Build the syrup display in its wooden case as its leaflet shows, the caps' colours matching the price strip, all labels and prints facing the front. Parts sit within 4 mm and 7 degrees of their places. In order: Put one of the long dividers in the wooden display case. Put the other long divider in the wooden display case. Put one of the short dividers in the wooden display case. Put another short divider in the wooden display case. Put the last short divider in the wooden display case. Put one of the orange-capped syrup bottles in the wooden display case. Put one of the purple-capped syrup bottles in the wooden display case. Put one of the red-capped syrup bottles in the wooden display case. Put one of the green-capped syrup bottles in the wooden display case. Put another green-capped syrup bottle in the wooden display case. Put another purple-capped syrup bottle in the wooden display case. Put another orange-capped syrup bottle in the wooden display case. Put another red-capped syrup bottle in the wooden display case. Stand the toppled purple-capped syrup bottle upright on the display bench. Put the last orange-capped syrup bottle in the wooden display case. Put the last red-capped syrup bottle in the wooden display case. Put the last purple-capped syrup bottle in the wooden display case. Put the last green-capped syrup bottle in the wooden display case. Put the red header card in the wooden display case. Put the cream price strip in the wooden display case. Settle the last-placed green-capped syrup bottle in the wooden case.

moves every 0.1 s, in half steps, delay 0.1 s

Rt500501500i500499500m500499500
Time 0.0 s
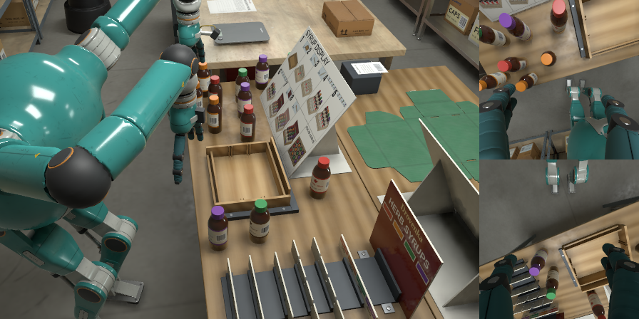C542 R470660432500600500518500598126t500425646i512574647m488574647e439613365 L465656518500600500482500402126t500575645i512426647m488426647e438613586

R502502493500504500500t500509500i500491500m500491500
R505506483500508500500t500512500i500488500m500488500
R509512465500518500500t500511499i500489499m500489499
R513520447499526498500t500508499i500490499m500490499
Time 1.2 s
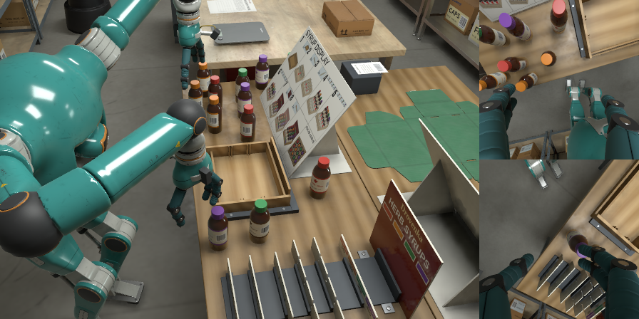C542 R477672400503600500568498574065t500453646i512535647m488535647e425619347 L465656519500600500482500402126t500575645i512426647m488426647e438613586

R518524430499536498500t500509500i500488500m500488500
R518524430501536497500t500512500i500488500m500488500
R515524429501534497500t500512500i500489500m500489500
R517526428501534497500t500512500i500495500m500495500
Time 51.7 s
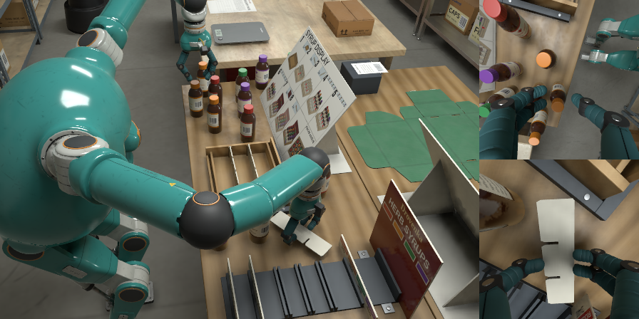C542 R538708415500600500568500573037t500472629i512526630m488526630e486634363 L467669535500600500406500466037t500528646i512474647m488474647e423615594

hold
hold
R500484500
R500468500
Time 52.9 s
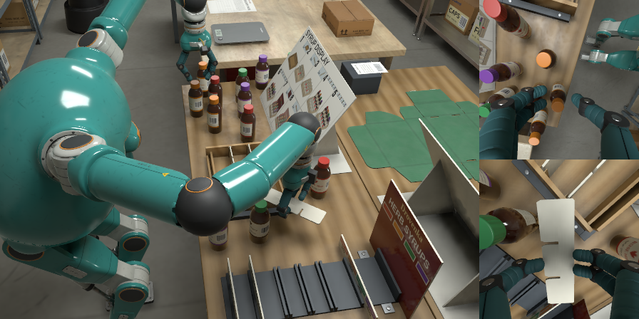C542 R529691426500600500546500589037t500472629i512526631m488526630e486627366 L467669535500600500406500466037t500528646i512474647m488474647e423615594

R455496558500464500500
R453504559500464500500e513494525
R453508559501464502500e516492533
R456508560501466502500e518500534
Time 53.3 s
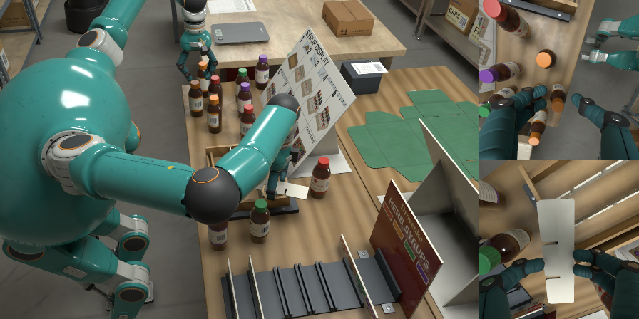C542 R520690439500600499521501598037t500472629i512526631m488526630e489626372 L467669535500600500406500466037t500528646i512474647m488474647e423615594

R454508561501466502500e519504536
R455508558501464502500e518502538
R457510553500466500500
R465512546500472500500
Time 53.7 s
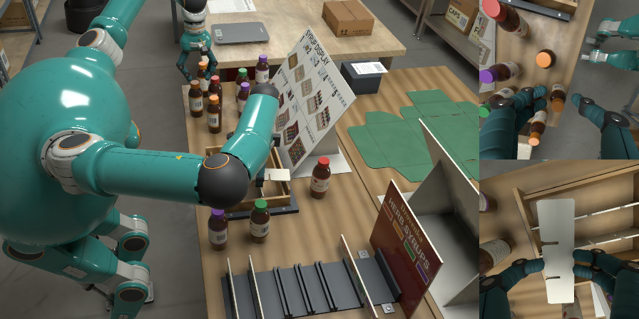C542 R510692451499600499494501600037t500472629i512526631m488526630e493626381 L467669535500600500406500466037t500528646i512474647m488474647e423615594

R477520531500482500500
R488526515503492501500
R495518504503498501500
R500506500
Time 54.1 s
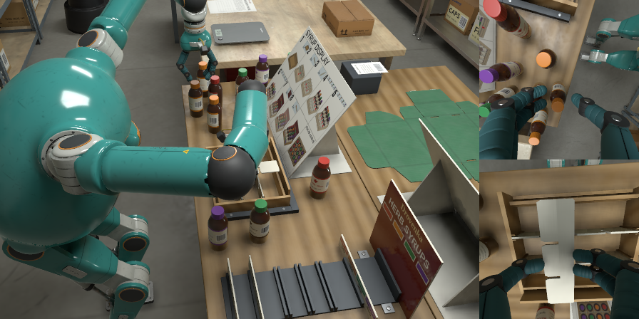C542 R506695457499600499483500599037t500472629i512526631m488526630e495628384 L467669535500600500406500466037t500528646i512474647m488474647e423615594

hold
hold
R500510500
R502520499502500499500
R502526499
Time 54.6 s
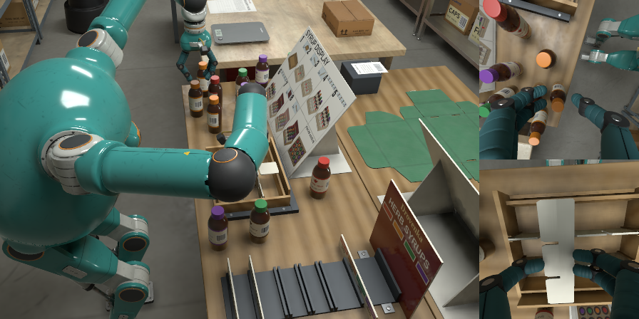C542 R506697457499600500483500599037t500472629i512526631m488526630e495629384 L467669535500600500406500466037t500528646i512474647m488474647e423615594

R501522502502500499500t500502499m500498500
R501514502t500501500i500499500m500499500
Rt500499500i500501500m500501500
Rt500498500i500503500m500503500
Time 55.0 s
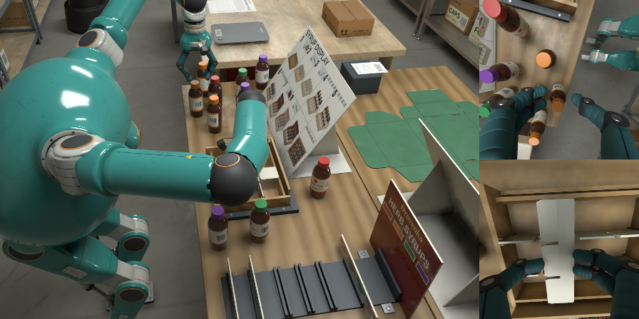C542 R506701457499600501483499598037t500471629i512526630m488526630e496632384 L467669535500600500406500466037t500528646i512474647m488474647e423615594

Rt500496500i500504500m500504500
Rt500495501i500505500m500505500
Rt500494504i500507504m500507504
hold
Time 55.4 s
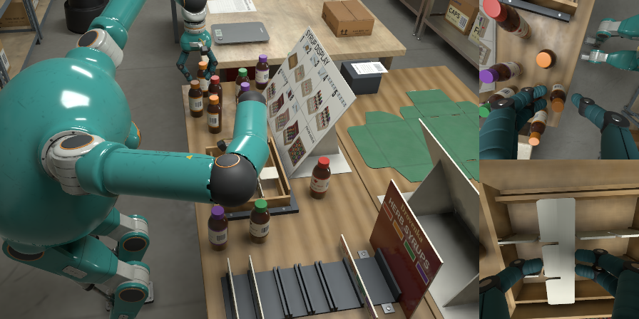C542 R506702457499600501483499598045t500468630i512530630m488530630e496632384 L467669535500600500406500466037t500528646i512474647m488474647e423615594

Rt500498502
hold
hold
hold
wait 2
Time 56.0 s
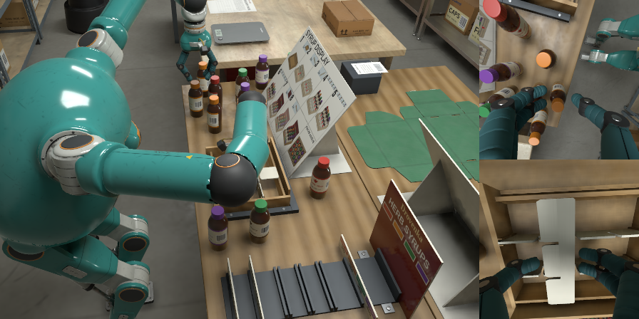C542 R506701457499600501483499598054t500464633i512535634m488535634e496632384 L467669535500600500406500466037t500528646i512474647m488474647e423615594

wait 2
R500498500
R500484500
R500468500
R500450500e493472498
R500438500e490464497
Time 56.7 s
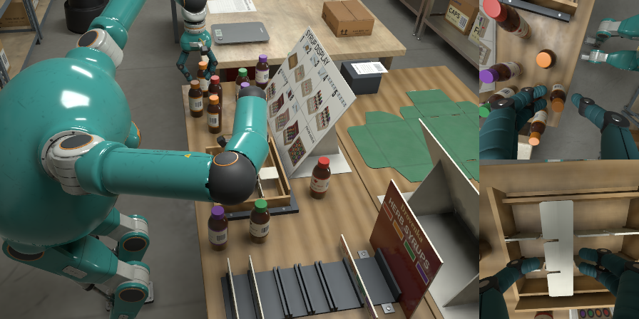C542 R506695457499600501483499598054t500464633i512535634m488535634e495628383 L467669535500600500406500466037t500528646i512474647m488474647e423615594

R500444500
R500460500
R500478500
hold
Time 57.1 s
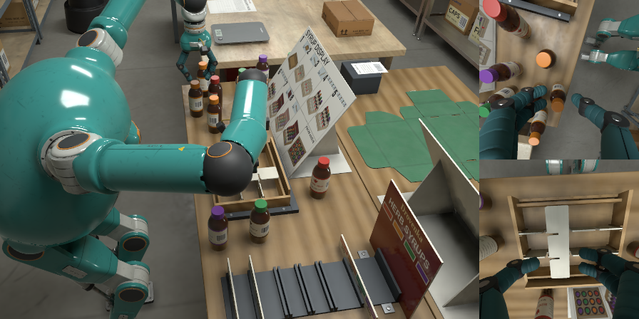C542 R506686457499600501483499598054t500464633i512535634m488535634e494624383 L467669535500600500406500466037t500528646i512474647m488474647e423615594

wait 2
Rt500498502i500502502m500502502
Rt500490508i500510508m500510508
Rt500477512i500524512m500524512
Rt500471510i500532509m500532509
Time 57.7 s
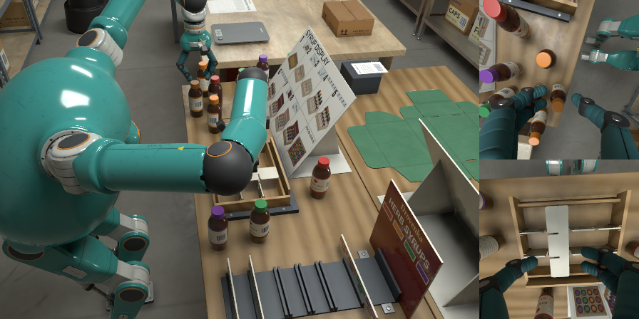C542 R506686457499600501483499598068t500457639i512542640m488542640e494624383 L467669535500600500406500466037t500528646i512474647m488474647e423615594

Rt500474505i500527504m500527504
hold
Rt500492499
hold
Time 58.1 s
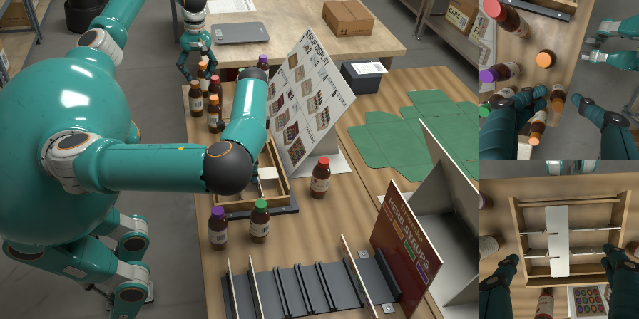C542 R506686457499600501483499598126t500426646i512575647m488574647e494624383 L467669535500600500406500466037t500528646i512474647m488474647e423615594

hold
R499500503496500499500t500508500i500491500m500491500
R499500504493500498500t500512500i500487500m500488500
R499500504491498499500t500511499m500489499
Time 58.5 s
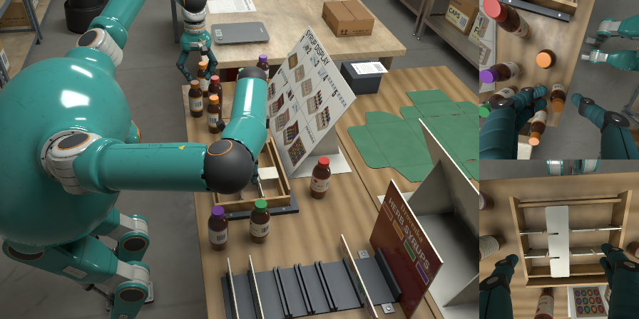C542 R506686458500600499483501598121t500430646i512569647m488569647e494624384 L467669535500600500406500466037t500528646i512474647m488474647e423615594

R498500505491500499500t500508499i500490499m500490499
R498500505490500497500t500507500i500489500m500489500
R500502506490500497500t500506500i500489500m500488500
R500502506491500499500t500506500i500488500m500488500
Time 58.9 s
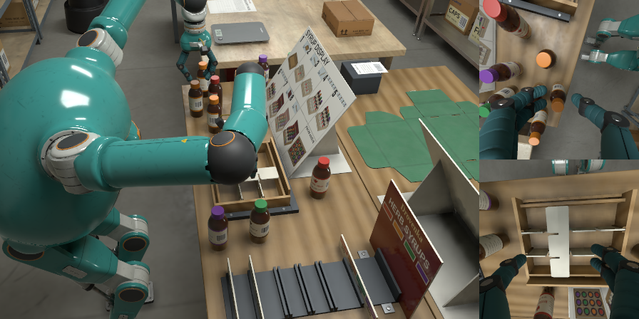C542 R505686459501600492482508598096t500442646i512554647m488554647e495623389 L467669535500600500406500466037t500528646i512474647m488474647e423615594

R498502505491500499500t500506500i500489500m500488500
R498500505490500497500t500507500i500489500m500488500
R499500504490500497500t500509500i500488500m500488500
R499502504491500499500t500509500i500488500m500488500
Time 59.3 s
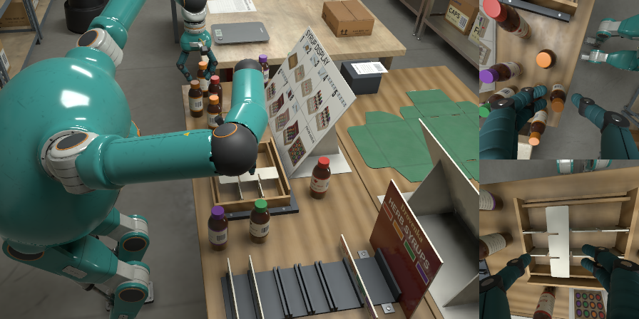C542 R505686460503599485483515597074t500449646i512541647m488540647e496622393 L467669535500600500406500466037t500528646i512474647m488474647e423615594

R498504505491500499500t500509500i500488500m500488500
R498504505491500499500t500509500i500489500m500489500
R498502507491500499500t500511500i500494500m500495500
R498502507490500497500t500512500i500495500m500496500
